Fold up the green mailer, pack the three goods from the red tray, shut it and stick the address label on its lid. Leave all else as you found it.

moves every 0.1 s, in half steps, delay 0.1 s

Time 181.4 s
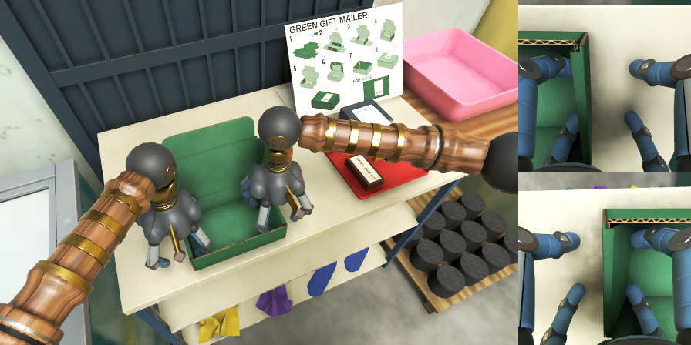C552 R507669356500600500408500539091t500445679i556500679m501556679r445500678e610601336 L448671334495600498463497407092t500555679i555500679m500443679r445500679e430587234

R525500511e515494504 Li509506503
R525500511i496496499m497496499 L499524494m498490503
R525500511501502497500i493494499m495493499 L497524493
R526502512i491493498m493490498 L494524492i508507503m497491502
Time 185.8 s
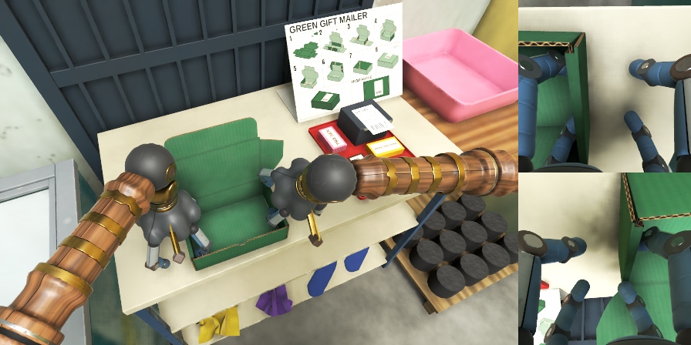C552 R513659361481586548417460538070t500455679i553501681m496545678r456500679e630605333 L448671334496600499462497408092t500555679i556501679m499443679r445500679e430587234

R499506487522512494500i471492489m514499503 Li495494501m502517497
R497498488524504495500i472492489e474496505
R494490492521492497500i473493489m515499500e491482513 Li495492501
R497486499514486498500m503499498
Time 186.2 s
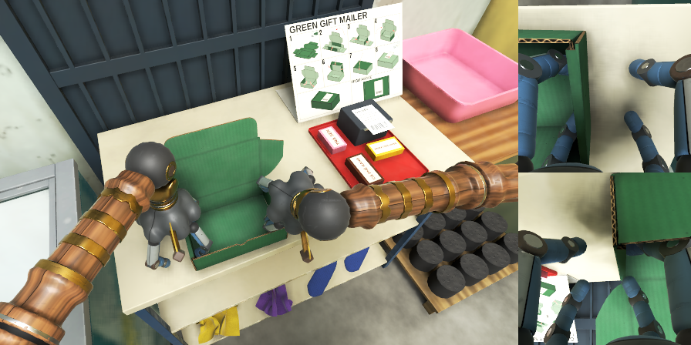C552 R511659358484575564420452536069t500455679i542499678m508544682r456500679e625607332 L448671334496600498461497408089t500555679i556502679m501446678r445500679e430587234

R505492502507488497500m493500497 Li494492501m501514498
R511502506500492496500i482495492m490501497 Li494491501m500514498
R510506508490494493500i483495492
R510510511486496493500i484494493
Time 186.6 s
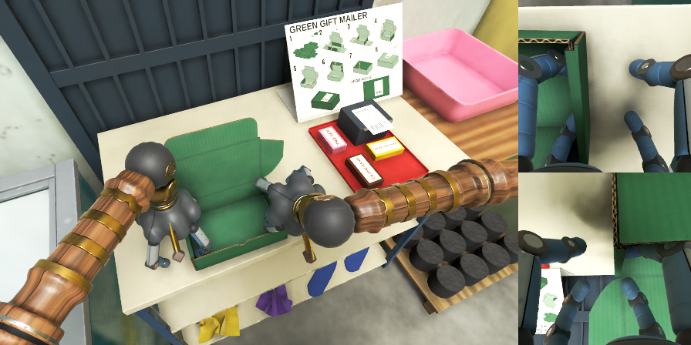C552 R510658358480573566418451530068t500455679i539500677m504543680r456500679e626605333 L448671334496600498461496408089t500555679i556502679m501446679r445500679e430587234

R510510511483496492500i486493494
R510510513483496492500i488491496 Li494491500m500514498
R512510516485494492500i489489497
R515512517485494492500i491488498 Lm499514498
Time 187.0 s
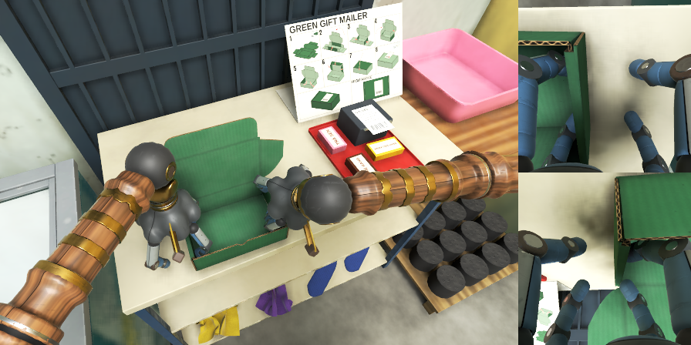C552 R511660359481582554415459534070t500455679i537504675m500545679r456500679e627604334 L448671334496600498461496408090t500555679i556501679m501445679r445500679e430587234

R517516518485498492500i492487499 Li494492500
R517520518488500492500i493486499
R516520519492498493500i494486499m498498500
R517518517494498492500i494485499 Li495495501
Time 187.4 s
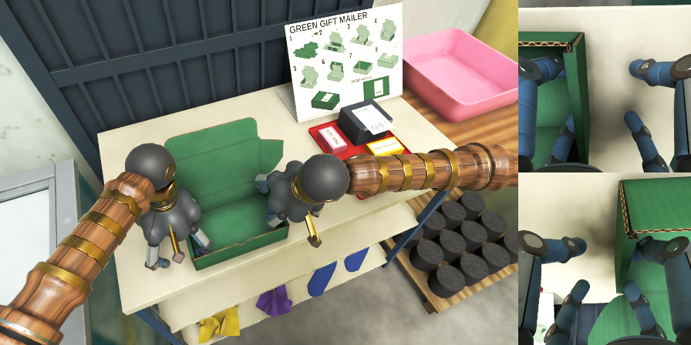C552 R511662360482588544413465535073t500455679i540506677m503548679r456500679e628603335 L448671334496600499461497408090t500555679i554498679m501445679r445500679e430587234

R515516513495504494500i494484499m496495499
R516516510497506493500i494483500m495494499 Li496496501m498514498
Ri494482499m494493498 Li497497501
R513510509502502495500i494481499m493492498 Li497498501
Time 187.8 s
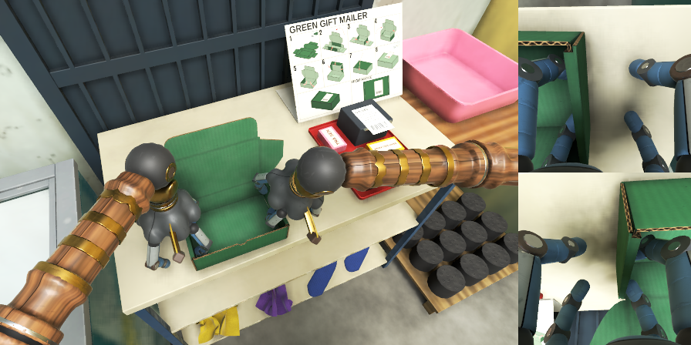C552 R512663360484590541413468538075t500455679i543506678m504550680r456500679e627603335 L448671334496600498461497408090t500555679i553497679m501445679r445500679e430587234

Ri494481499m492491498 Lm497514498
Ri494480499m491490498 Li498499501
R510506508505494496500i495479498m490490498e503488507
R501496506511480499500i494478498m489489498e515480513 Li499500501
R499488503521476503500i494478497m490490498
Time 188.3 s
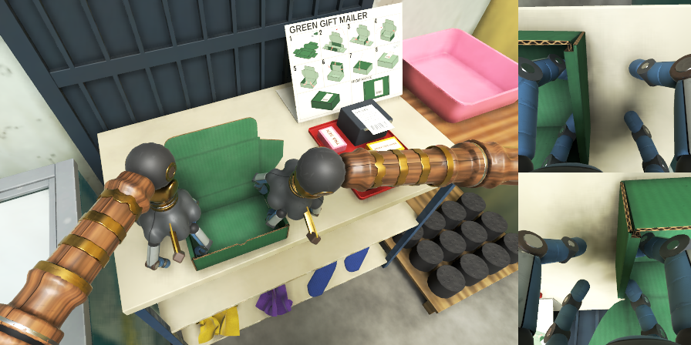C552 R511663361483589542413467536073t500455679i544503679m503548679r456500679e627602336 L448671334496600498461497408089t500555679i553498679m501446679r445500679e430587234

R505482496530490508500m492492498 Li500500501m496512498
R508480488534506511500
R510480484532514512500m497497498
R511484486526520508500i488487494m505504501 Li501499502m496510499
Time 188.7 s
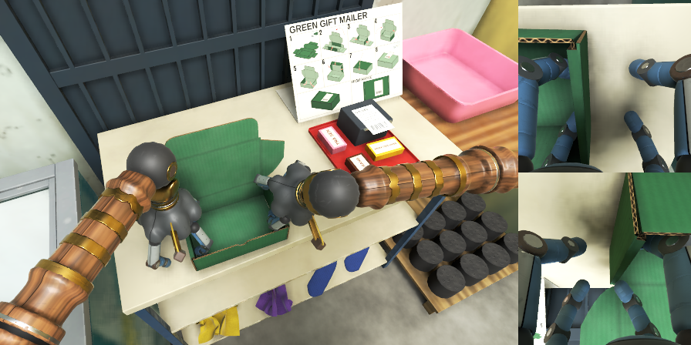C552 R510660360475579557413456523063t500455679i549494681m493538677r456500679e631603335 L448671334496600498461497408088t500555679i553500678m501447678r445500679e430587234

R509492487516528501500i485492493m507507502 Li502499502m495510499
R508498490507526497500i482495493 Li503499502
R506502495498514496500i481497492m503504501 Lm495509499
R507504501493504494500i481497493 Li504499502m494509499
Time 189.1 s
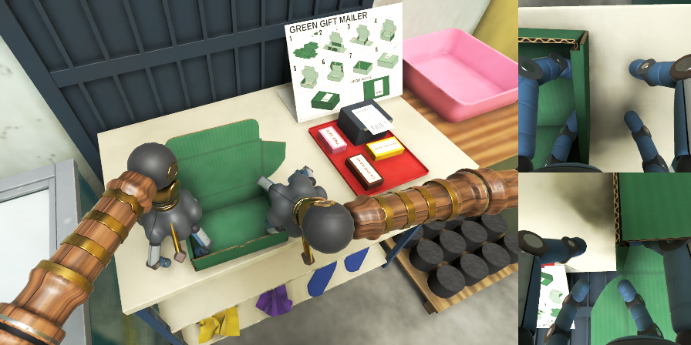C552 R511658358483570569420449533068t500455679i551490680m499543679r456500679e625610330 L448671334495600498461497408088t500555679i552500678m501447678r445500679e430587234

R507506506489498494500i481498493e502488508
R507508510484494494500i481498493 Lm493508499
R507508510481492493500i481495493 Li504500503
R508508512481492493500i481496493 Li505500503
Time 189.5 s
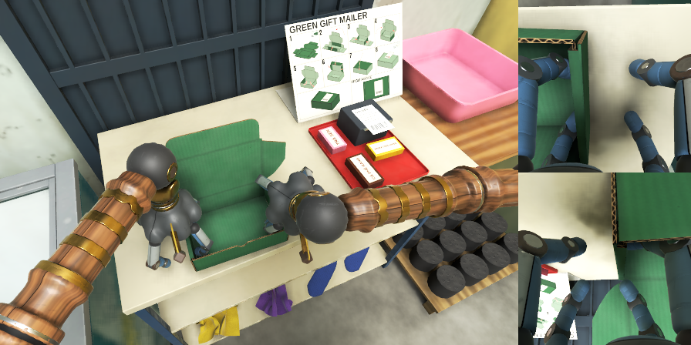C552 R512659359486575564420453537070t500455679i548494679m500545679r456500679e624609331 L448671334496600498461497408088t500555679i553499678m502447678r445500679e430587234

R509508514481492493500i481497493 Lm492508500
R511512515483492492500 Li506501503
R512514516483494492500i481497493m501496500
R514518516485496492500i481497493m502495500 Li506502503m491508499
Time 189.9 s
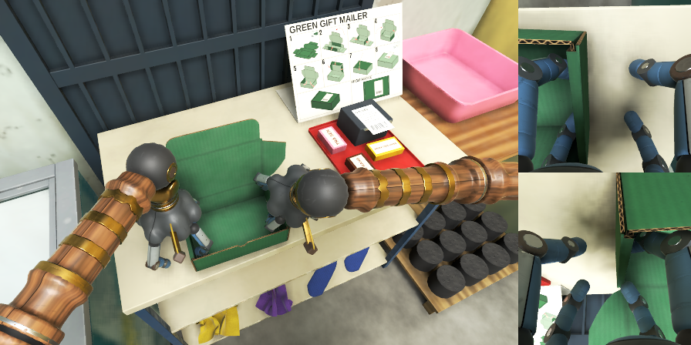C552 R511661359484584552416461537074t500455679i547498679m498549679r456500679e626607332 L448671334496600498461497408090t500555679i553498678m502445679r445500679e430587234

R514522516485500492500i480497493m503494501 Li507503503
R514524516487504491500m504492501 Lm490509499
R514526516488506488500i480496493 Li508504503
R514528516488508488500i480496493m504490502
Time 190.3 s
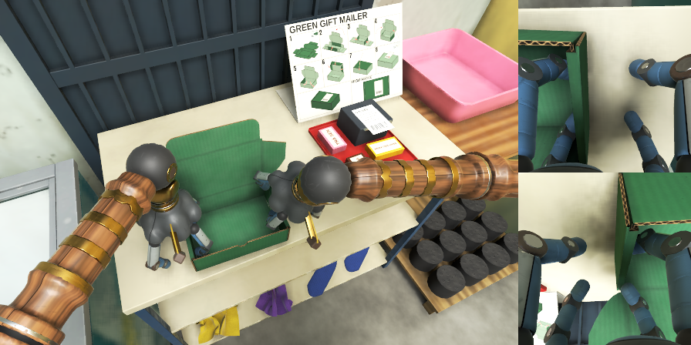C552 R512661360483587546415463538075t500455679i546500679m498550678r456500679e628607332 L448671334496600498461497408090t500555679i553498679m502445679r445500679e430587234

R513528514486510489500i479496493m504489502 Li509505503
R513530514487510486500m504488502 Lm489509499
R514532516489508485500m504487502 Li510506503
Rm504486502
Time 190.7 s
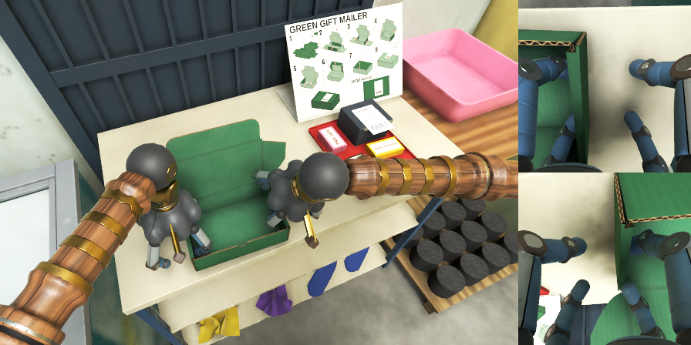C552 R512661359484588545417464542075t500455679i544500679m499550678r456500679e626608331 L448671334496600498461497408090t500555679i553498679m502445679r445500679e430587234

Rm504485501 Lm488508499
Rm505484501 Li511507503
R517528512494506487500m505484501
R519518502507510490500i482497493m505483500e486498504 L494524496i512507503
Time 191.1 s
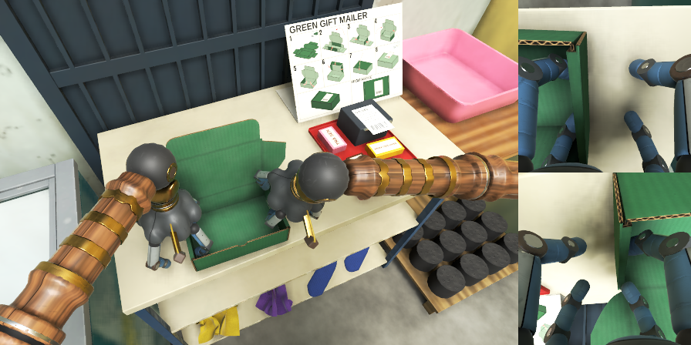C552 R512661359484588545417463542074t500455679i544499679m499549679r456500679e626608331 L448671334496600498461497408090t500555679i553498679m501445679r445500679e430587234

R515506495514514491500m504482499 L496522495i512507503m487508500
R507492492512516492500m503480496 L497522493i513507503
R498482490506516493500i482494494m502479495 L497522493m487506500
R489474490499514494500m499482494 Lm487504499
